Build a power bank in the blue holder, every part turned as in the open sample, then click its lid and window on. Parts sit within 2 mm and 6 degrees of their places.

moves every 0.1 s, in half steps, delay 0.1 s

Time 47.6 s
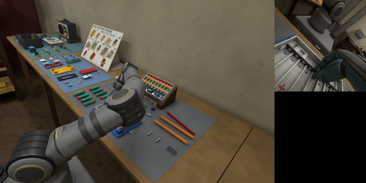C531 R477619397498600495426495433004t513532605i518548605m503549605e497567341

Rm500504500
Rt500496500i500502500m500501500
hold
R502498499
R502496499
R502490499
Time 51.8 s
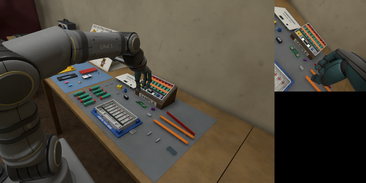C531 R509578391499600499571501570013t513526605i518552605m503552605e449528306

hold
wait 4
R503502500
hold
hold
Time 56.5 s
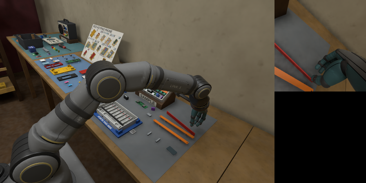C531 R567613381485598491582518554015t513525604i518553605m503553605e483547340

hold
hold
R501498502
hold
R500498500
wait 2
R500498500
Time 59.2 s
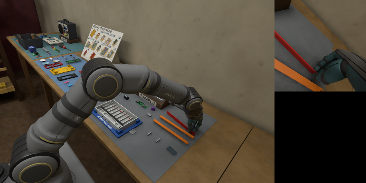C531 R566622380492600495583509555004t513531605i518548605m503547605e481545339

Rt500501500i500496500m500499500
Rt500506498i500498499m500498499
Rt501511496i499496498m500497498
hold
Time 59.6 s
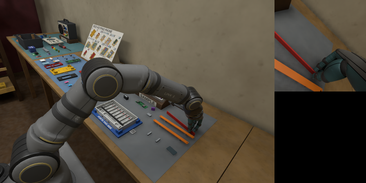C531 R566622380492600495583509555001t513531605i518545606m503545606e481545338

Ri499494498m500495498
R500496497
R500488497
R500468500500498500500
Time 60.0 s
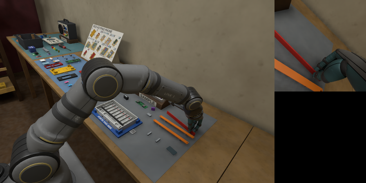C531 R566622380492600495583509555000t513533605i517545606m503545606e481545338

R495452504498494501500
R482452510494480508500
R467462517488464513500
R451474526483444517500
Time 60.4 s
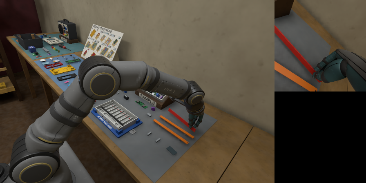C531 R564614381490599493579512560000t513533605i517546606m503544606e480543338

R439480533480432520500
R432484537477424519500
R427484538474420516500
R424486538476418512500
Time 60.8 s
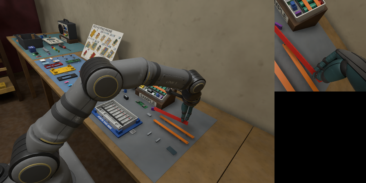C531 R554611385486596478552526581000t513533605i517546606m503544606e481545338

R422488537478418508500
R420490536481418505500
R420490536483416501500
R419492534487416500500
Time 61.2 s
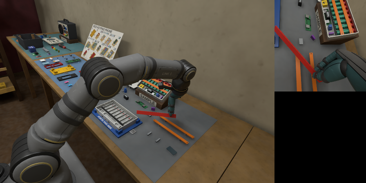C531 R539609392500591458500542591000t513533605i517546606m503544606e480545343

R419492534492416499500t499510497i500493497
R418492533494416500500
R418492533497414500500
R419494531501414502500
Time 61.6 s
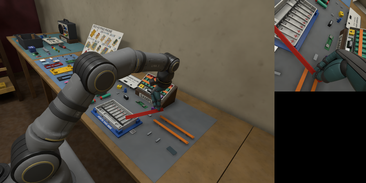C531 R526607398523588459455547576000t512533605i518545605m503544606e475542344

R419494531504416505500
R421494530505416509500
R422496529505416512500
R425496529504416515500
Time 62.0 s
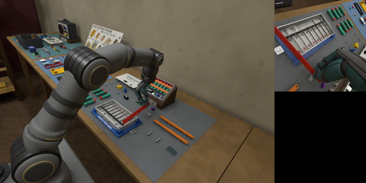C531 R513606404537589475425545549000t512533605i518545605m503544606e472540343

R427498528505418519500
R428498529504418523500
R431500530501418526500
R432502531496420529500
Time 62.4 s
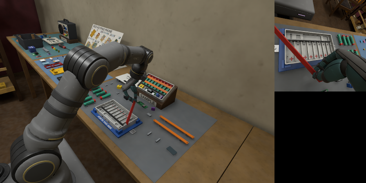C531 R498606410533594499406533500000t512533605i518545605m503544606e472542347

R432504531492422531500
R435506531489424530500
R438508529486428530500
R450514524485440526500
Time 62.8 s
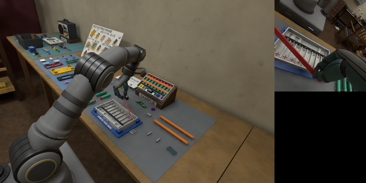C531 R487607416517598506410518459000t512533605i518545605m503544606e474548354

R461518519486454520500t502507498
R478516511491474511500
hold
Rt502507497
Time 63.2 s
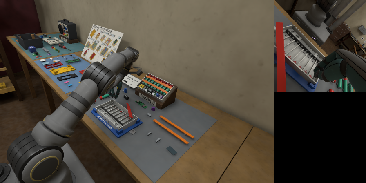C531 R479610420502600500427502432000t512537604i518543605m503542605e473559365

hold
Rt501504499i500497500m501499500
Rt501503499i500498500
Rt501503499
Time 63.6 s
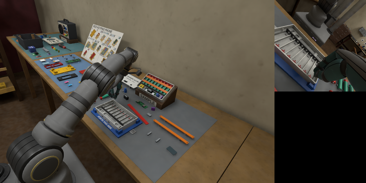C531 R479610419502600500427502432000t512536604i518544605m503542605e473559365

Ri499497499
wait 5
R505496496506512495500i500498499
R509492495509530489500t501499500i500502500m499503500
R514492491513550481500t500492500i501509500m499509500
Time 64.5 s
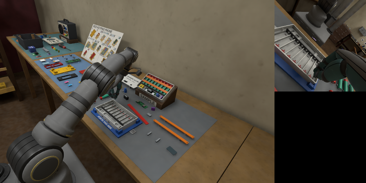C531 R479610420504600502424504435000t512536604i517543605m504542605e474556362

R517494489515564474500t500487500i500513500m500514500
R519498489512574471500t500488500
R521500488512580471500
R522502492507582474500
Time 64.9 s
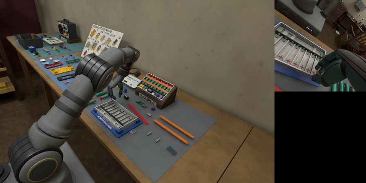C531 R482609418518598505409519463016t512525604i518554605m503554605e473548355

R524502491503582476500
R523502493500582479500
R525504492497584481500
R526504494496586485500
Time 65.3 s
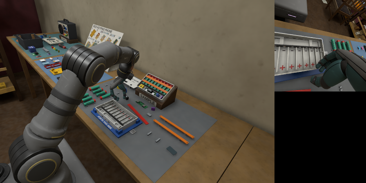C531 R487609416535593492408535518022t512522604i518557605m504557605e467539347

R526504494495586488500
R528504492496586493500
R528506492496586495500
R530506493499586498500
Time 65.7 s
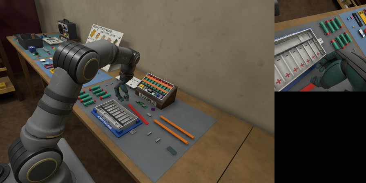C531 R491610414531591471432542560022t512522604i518557605m504557605e465537345

R530506493503586500500
R531506490507586502500
R529506488510586502500
R531506487513584502500
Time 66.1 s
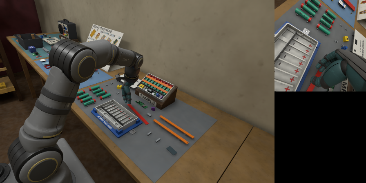C531 R495611413515591462466541585022t512522604i518557605m504557605e464536344

R531506487516584500500
R530506485520584499500
R528506487522584495500
R527508485525582492500
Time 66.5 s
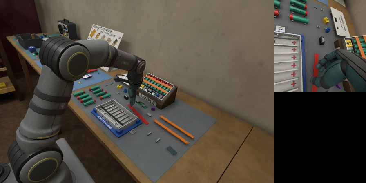C531 R500613411493595470520531593022t512522604i518557605m504557605e459532339

R527510485525582487500
R524510485526580481500
R521510488524576479500
R517512489522564479500
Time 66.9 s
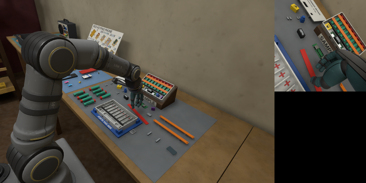C531 R504615409490599486560517578022t512522604i518557605m504557605e454530336

R512514493519550482500
R507510496511532488500
R504504499
hold
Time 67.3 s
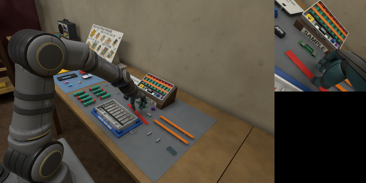C531 R507617408499600500583501556022t512522604i518557605m504557605e449529336

hold
hold
R501510502
R501520502
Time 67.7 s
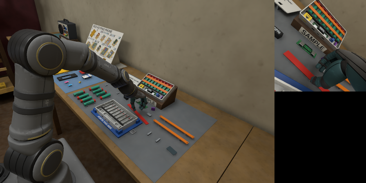C531 R507617408500600500584500554022t512522604i518557605m504557605e449529336

R501528502
R501526502
R503522500
R503516500
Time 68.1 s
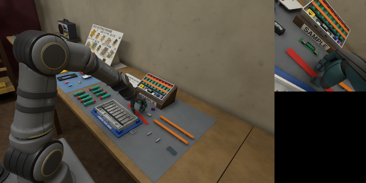C531 R507622408499600500584500554022t512522604i518557605m504557605e450530338

R503510500
R505504503
R511502507
R515500508
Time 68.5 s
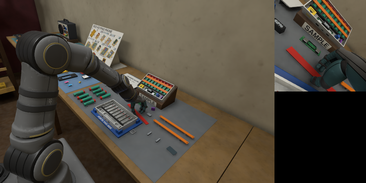C531 R508623409499600500584500554022t512522604i517556605m504557605e450531340

R519500510
R519500510
R518500509
R515500508i500502500
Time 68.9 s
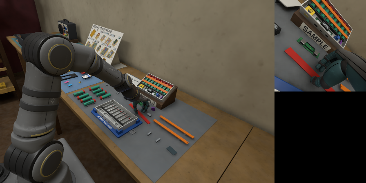C531 R510623411499600500584501554022t512522604i517556605m504557605e452532342

hold
R504496502i501502500
R502486499
R500474497
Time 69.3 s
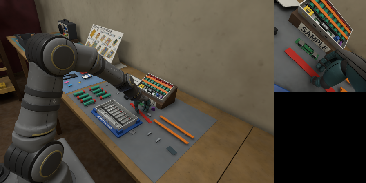C531 R512623411499600500584501554023t512522604i518557605m504557605e453532343

R500462500i500499500
R500456500
R500466500
R502482499
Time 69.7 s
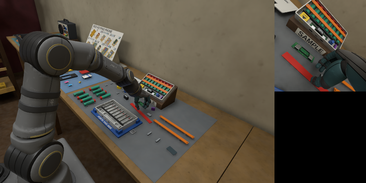C531 R511617411500600500584500554022t512522604i518557605m504557605e452531340

hold
hold
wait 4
R503502500
hold
